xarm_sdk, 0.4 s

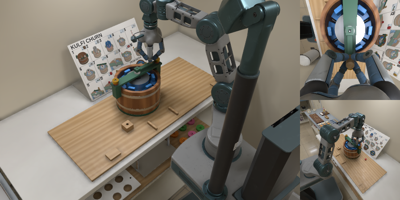R 560 -18 240, 0 0 -100, 77 -64 0, 15, tips 0 -17 155, 17 0 156, 0 17 156, -17 0 155. Base. Camera -372 686 1039, 59 -44 -68, -60 -80 0
arm.set_servo_cartesian([559.7, -17.5, 239.8, -180.0, 0.0, 50.1])
arm.set_gripper_position(78)
arm.move_thumb(0.0, -16.8, 155.4)
arm.move_index(17.0, 0.0, 155.9)
arm.move_middle(0.0, 17.0, 156.0)
arm.move_ring(-16.8, 0.0, 155.2)
base.move(0.0, 0.0, 0.0)

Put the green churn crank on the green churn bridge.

arm.set_servo_cartesian([559.7, -17.5, 240.0, -179.9, 0.0, 50.1])
arm.set_gripper_position(133)
arm.move_thumb(0.0, -24.0, 156.1)
arm.move_index(24.3, 0.0, 156.6)
arm.move_middle(0.0, 24.0, 156.6)
arm.move_ring(-23.9, 0.0, 155.8)
